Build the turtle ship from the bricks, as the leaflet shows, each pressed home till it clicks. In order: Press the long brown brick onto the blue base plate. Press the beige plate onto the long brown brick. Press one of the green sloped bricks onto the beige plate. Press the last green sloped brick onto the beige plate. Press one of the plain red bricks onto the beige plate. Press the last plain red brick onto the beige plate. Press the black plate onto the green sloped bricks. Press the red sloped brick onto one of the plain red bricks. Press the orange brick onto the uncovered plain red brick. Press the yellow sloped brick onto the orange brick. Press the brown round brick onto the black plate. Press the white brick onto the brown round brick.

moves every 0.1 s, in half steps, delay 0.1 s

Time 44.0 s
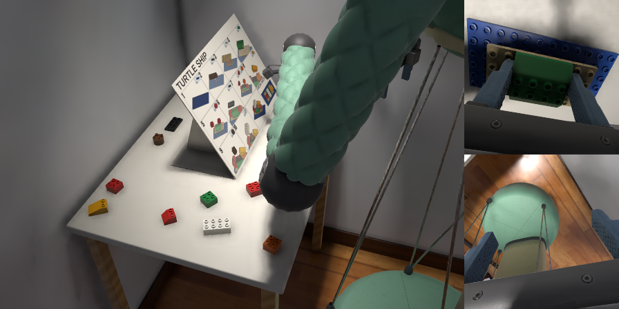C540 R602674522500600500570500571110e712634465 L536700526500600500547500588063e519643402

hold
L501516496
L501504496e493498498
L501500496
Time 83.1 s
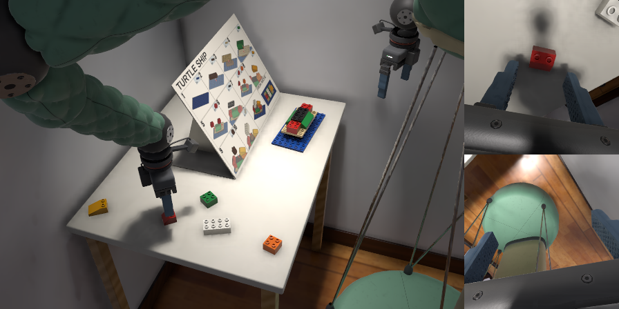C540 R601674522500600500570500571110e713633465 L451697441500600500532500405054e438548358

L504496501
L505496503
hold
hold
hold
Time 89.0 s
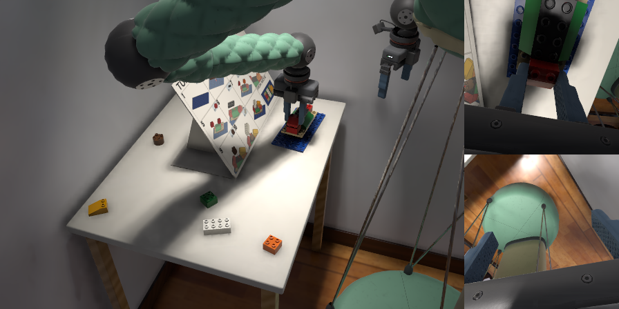C540 R601675522500600500570500571110e713634465 L534694515500600500589500454030e457591428

L498500501
L500500500
L504500499
L503508497
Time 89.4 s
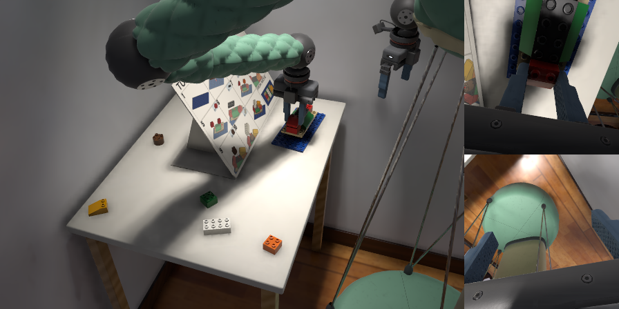C540 R601675522500600500570500571110e713634465 L534694515500600500589500454030e457591428

L501516497
L499522498
L499526498
L499528498
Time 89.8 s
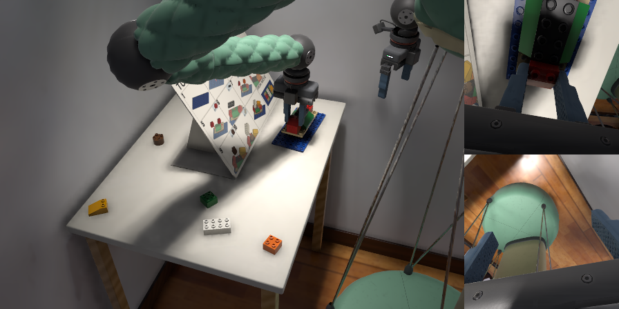C540 R602674522500600500570500571110e713633465 L534695515500600500589500454030e457592428

hold
hold
L501514497
L501504497
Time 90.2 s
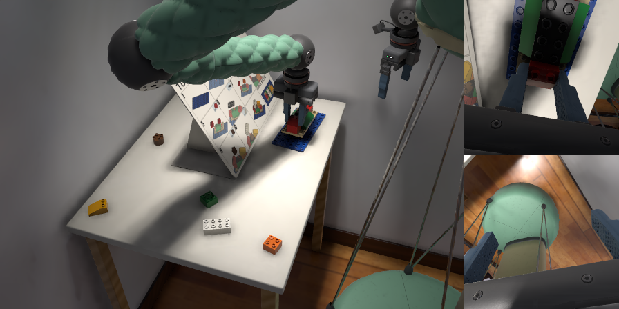C540 R601675522500600500570500571110e712634465 L534695515500600500589500454030e457592428

L501498497
L501496497500498500515
hold
hold
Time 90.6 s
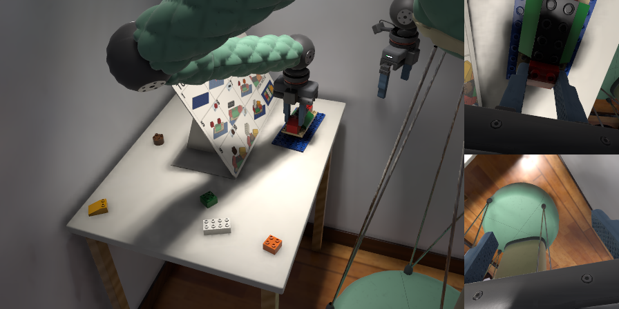C540 R601675523500600500571500571110e713634465 L534695515500600500589500454045e457592428

hold
L499496498e498492507
L499480498
L498464494500502500508
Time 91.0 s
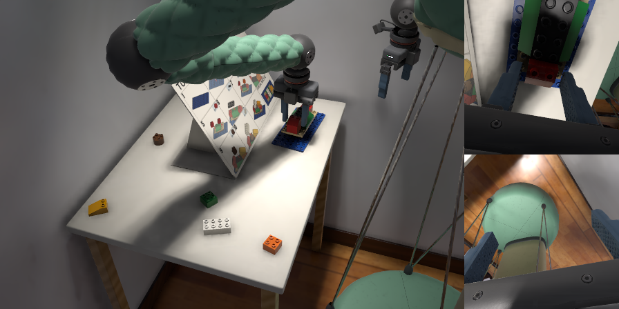C540 R601674522500600500571500571110e713633465 L534694515500600500589500454045e457592428

L494456468
L488462437500502500500
L482478413500504500500
L481498401500504500500e473482423
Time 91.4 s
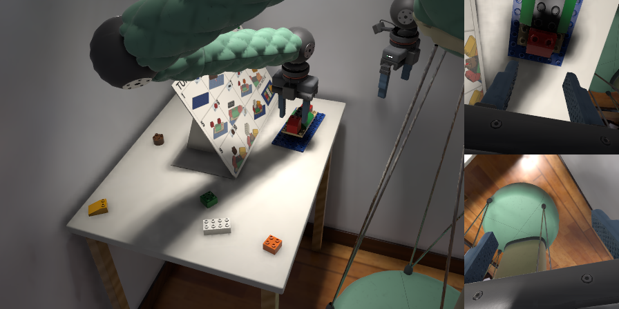C540 R601675522500600500570500571110e713633465 L531686503500600500588500453053e451586418

L479506397500504500500e476482419
L479508397500504500500e479480416
L477508398500504500500e482480413
L479508395500504500500e484478413
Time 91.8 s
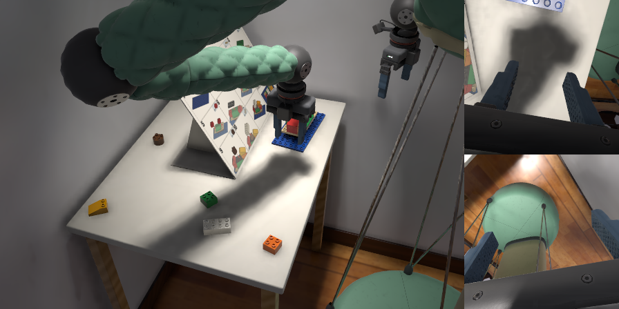C540 R601674522500600500571500571110e713633465 L527688484500600500587500450053e447583404

L478508394500504500500
L480506399500504500500
L479506397498504501500
L480506399498504501500e496468417
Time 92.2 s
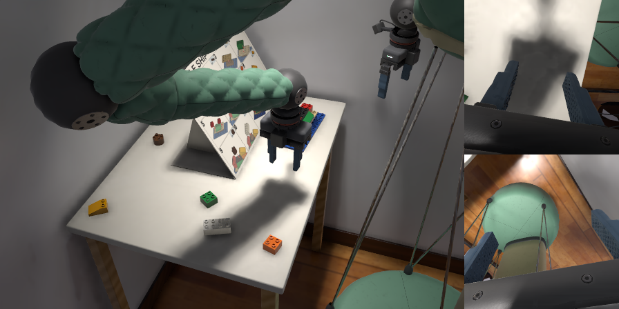C540 R601674522500600500571500571110e713634465 L521690459500600500585500447053e444577379

L479508397500504500500e498462415
L480508399500504500500
L480508399500504500500
L480506399500506500500
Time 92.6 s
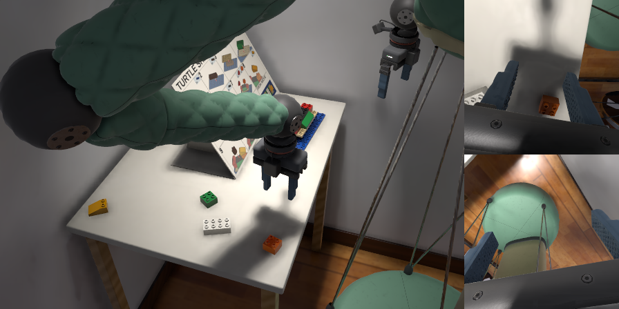C540 R601674522500600500570500571110e713634465 L516692437500600500583500445053e445569360

L480506399
L483508409498504501500e509462432
L487516435e506478460
L493524466e504496486
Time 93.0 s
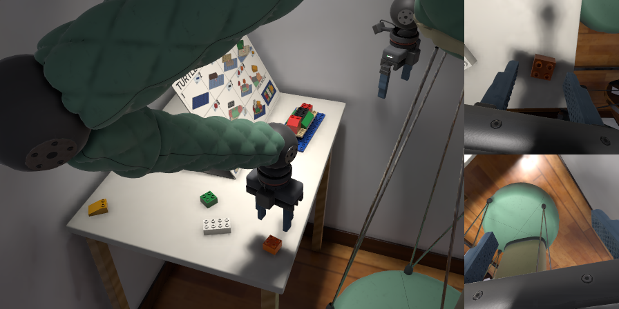C540 R601674522500600500571500571110e713634465 L512695418500600500581500442053e447562345

L498518488
hold
hold
hold
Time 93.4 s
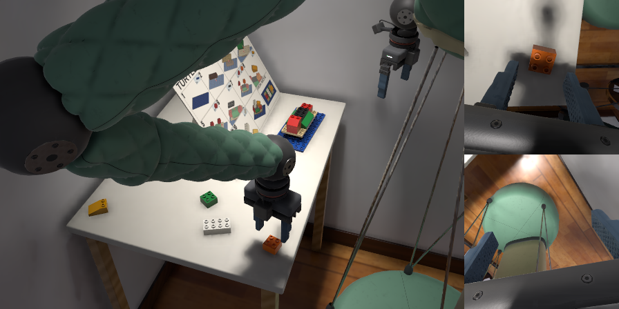C540 R601674522500600500570500571110e713634465 L512697417500600500582499442053e448563345

hold
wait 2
L503496503
hold
L504498501
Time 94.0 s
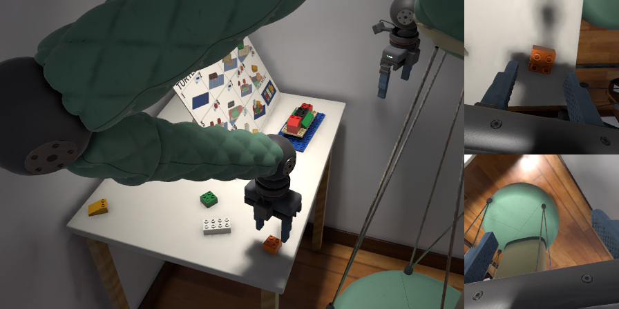C540 R601674522500600500570500571110e713634465 L512697417500600500582500442053e448563345

L504498499
hold
L502504499
L502516499
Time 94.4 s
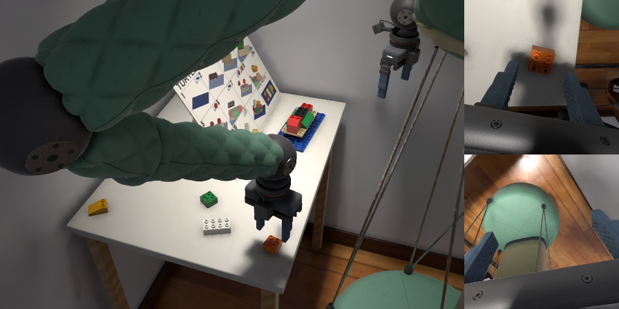C540 R601674522500600500570500571110e713634465 L512698417500600500582500442053e448563345

L502528499
L502538499
L503538501
L502530499
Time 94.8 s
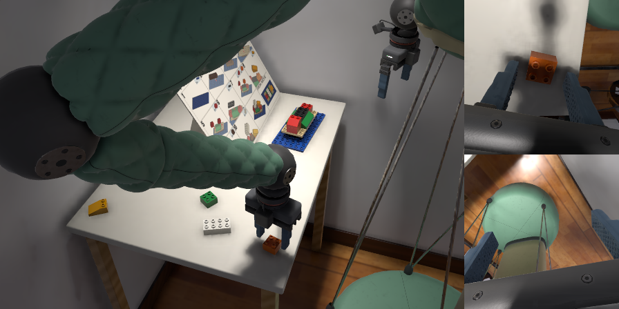C540 R601674522500600500570500571110e713634465 L512705417500600500582499442053e449568348

L504518499
hold
hold
L500496500503500501460
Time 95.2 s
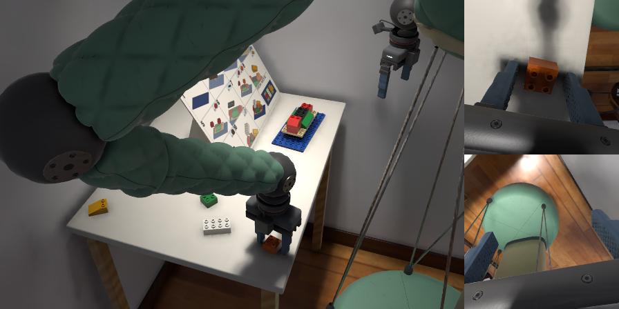C540 R601674522500600500570500571110e713634465 L512708417500600500582500442053e449569349

L500498500501500502460
L502498499500500500460
L504498501500500500469
L502494499
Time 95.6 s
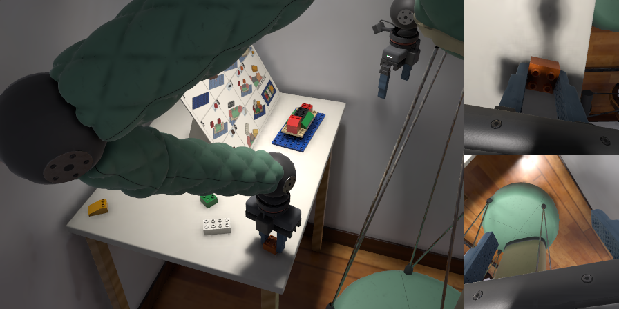C540 R601674522500600500570500571110e713634465 L512708417500600500582500442030e449569348

L502478499e494486500
L503460503
L508444525
L515438548
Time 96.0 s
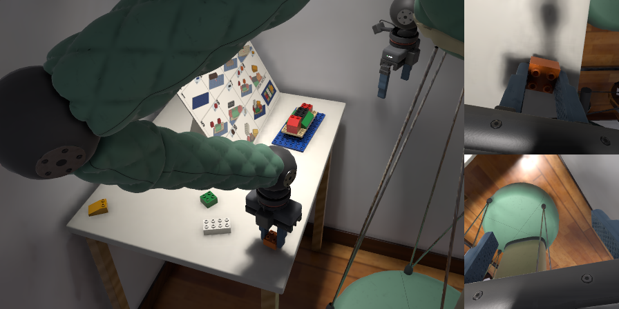C540 R601674522500600500570500571110e713634465 L512703417500600500582500442030e448567347

L522454575500498500500
L529476596500496500500e487532578
L532486605500496500500e488540594
L530486606500496500500e493540595
